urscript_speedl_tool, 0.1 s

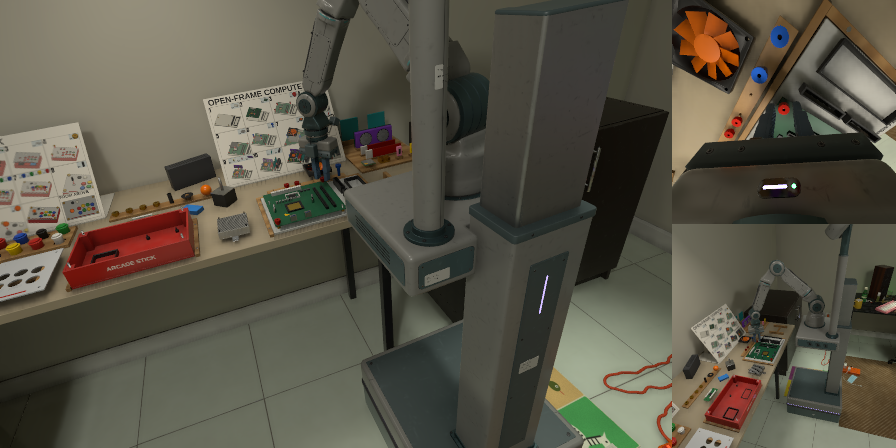R -96 499 1100, 0 100 0, 84 0 -54, 25. Base. Camera 544, -6 52 85, 99 11 0

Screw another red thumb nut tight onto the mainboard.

speedl(in_tool([-0.004, 0.007, -0.001, 0.01, 0.01, -1.98]), a=5)
rq_move(198)
set_base([0.000, 0.000, 0.00])
